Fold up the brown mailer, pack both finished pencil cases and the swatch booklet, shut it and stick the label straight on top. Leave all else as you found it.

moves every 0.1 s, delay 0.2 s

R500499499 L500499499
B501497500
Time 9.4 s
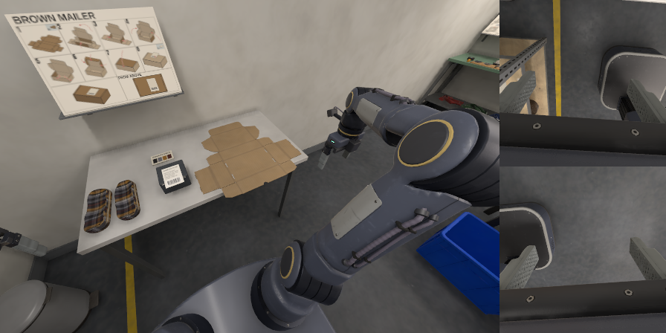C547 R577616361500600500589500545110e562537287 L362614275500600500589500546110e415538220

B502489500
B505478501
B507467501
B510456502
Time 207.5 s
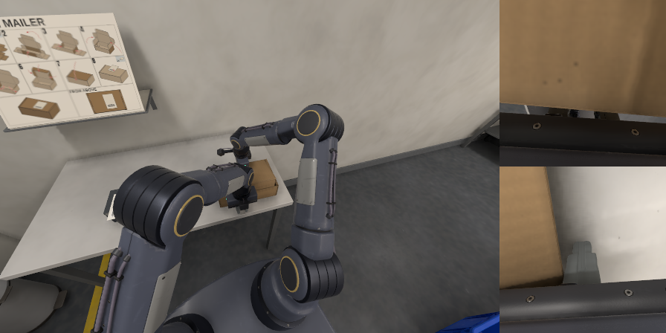C548 R488662395493597523473476593000e542563339 L493665337500600500596500528022e470556282

hold
hold
R499505503506501501500 L498497492
R498505506509501502500 L496495485500501500500
R498504508511501502500 L488491485501505501500
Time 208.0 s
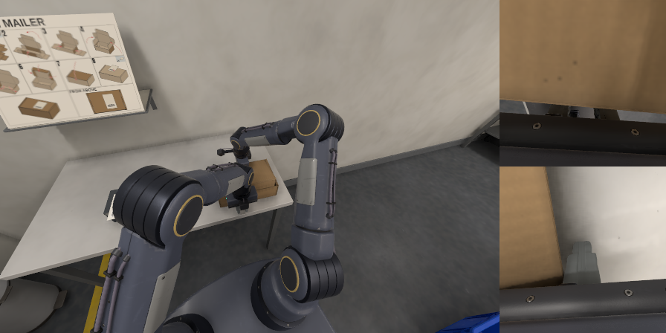C548 R488663396493597525474475593000e542563339 L493665337500600500596500528022e470555281

R498502508511500502500 L481489490503509503500
R498502507510500502500 L477488493505513504500
R498500505508500502500 L479489493506515505500
R500495503501501500500 L479490494506517505500
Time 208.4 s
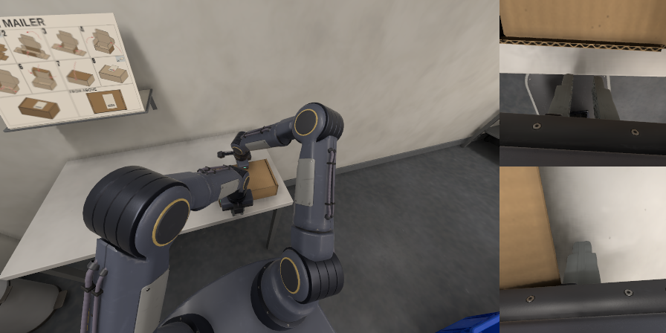C547 R488663399491593536475463589000e540560337 L486661332497600504599502517022e466549276

R501487501493502498500 L479491494506517506500
R503477498486503497500 L478491493507517506500
R503470494484505497508 L478491492507517506500
R503469494485509498500 L474491492507517505500
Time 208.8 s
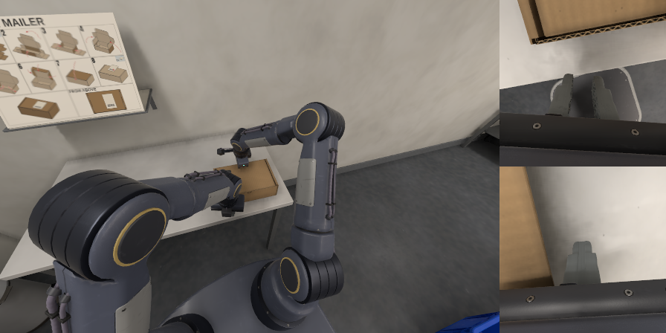C548 R488660399493595531476469592000e541561337 L479657330492599513600508497022e463545271

R503472495487514499511 L470491491508516505500
R504477496490517499500 L465490490508516505500
R504480496492519500513 L461490488509517506503
R503484497493519500500 L456490487509516505500
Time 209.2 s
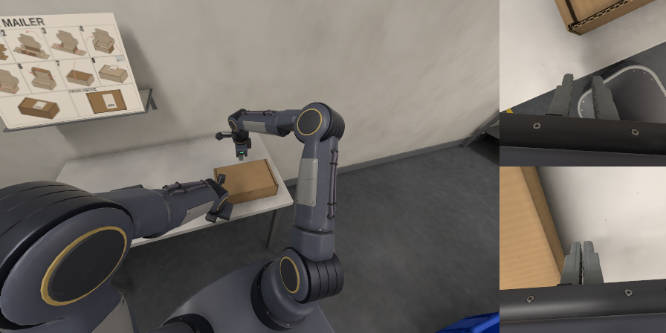C548 R490647397498600510493490599011e541561337 L466653326490595528594519472022e456539260

R503486497494520500504 L454490485509516505505
R503487497496520499500 L451490484509516505500
R504488497497520499504 L450490483509516505500
R504490496498520499500 L449491483509516505500
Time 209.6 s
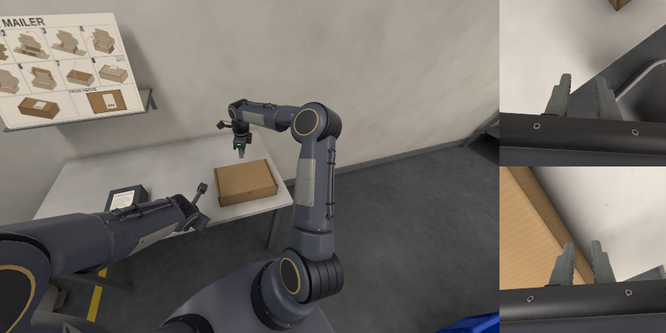C548 R492641396500600501521499598019e539560337 L447649321491590542583530454027e445534249

R504492496499520500504 L451492484509515505500
R503494496500515500500 L462494487507511504500
R503495497500510499500 L473495491505507503503
R502497498499508499500 L479497494504506502500
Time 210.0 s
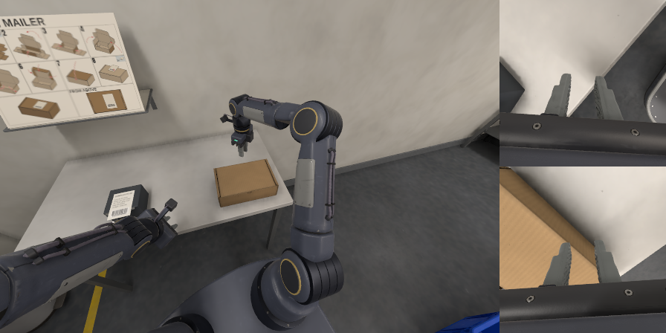C548 R493638395501600500546500589027e539558335 L429646315496584554570541442027e432533237

R502497498499508500500 L480498494504506502500
R501497498499508500503 L480497493504506502500e476506484
R502496497500508499500 L482497494504505502500e476507483
R501497497500508499500 L482498494504505502500e480507485
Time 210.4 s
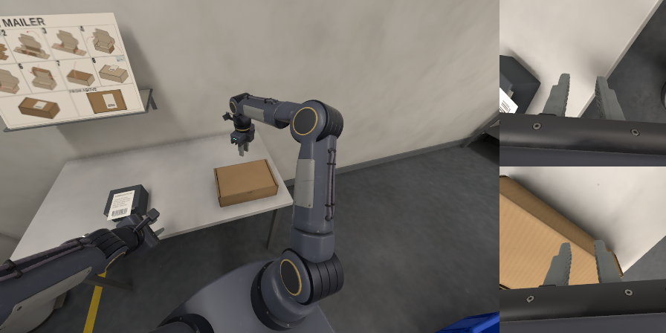C548 R494637394501600498556501583030e539558335 L420645312499580559563547438030e422535231

R502497498500507500500 L483498495505505502500e486506488
R502497498499507500500 L483498495505505502500e491503491
R503497498499507499504 L483498494504505502500
R502497497499511499500 L479499493506507503500
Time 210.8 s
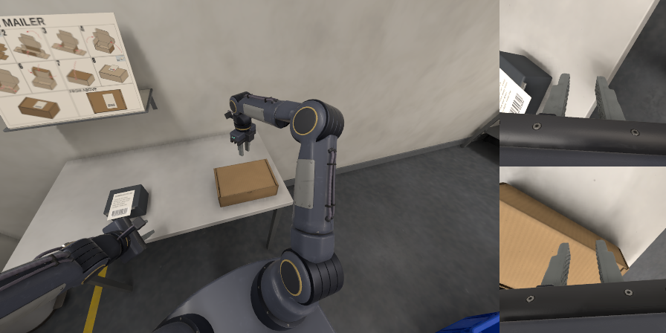C548 R495635394502600497565501576030e539557334 L413644310501576565557553437030e416537225

R503496496499516499504 L471499492509510505500
R504494494499519499500 L466500492512511507500
R505495494499520498503 L467499494513511508500
R505496494498520498500 L469499496514510509500
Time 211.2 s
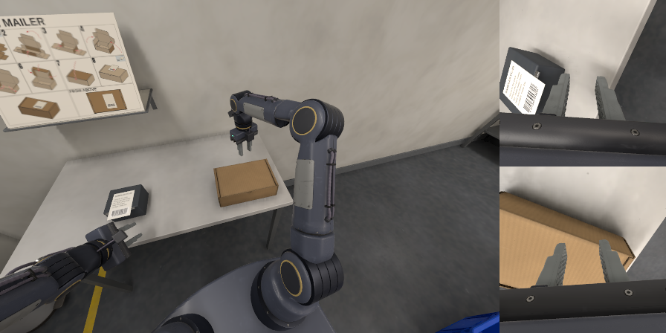C548 R495634393503600496577501564038e538557334 L404644308504570571547561436030e415538225

R504497494498520498503e501500500 L473500499514509510500
R504497494498519499500 L474500500514508510500
R504498494498517499500 L475500501514508510500
R503499496498511499500 L478500501514507510500
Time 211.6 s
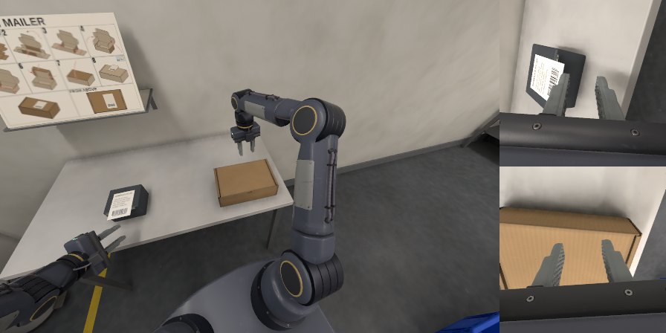C548 R497633390504600492593500536044e538555332 L390644307507554584527580446030e406542231

L482501501512506509500
R500500499500501500500 L488500500509504506500
L495499500
R501499499
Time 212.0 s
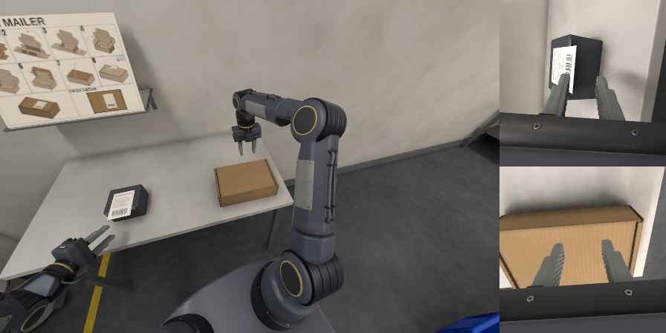C548 R498633390504599490596499527044e538555332 L382645307509540591512590459030e398548236

hold
L501500499
hold
hold
R501500500
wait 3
L499501509
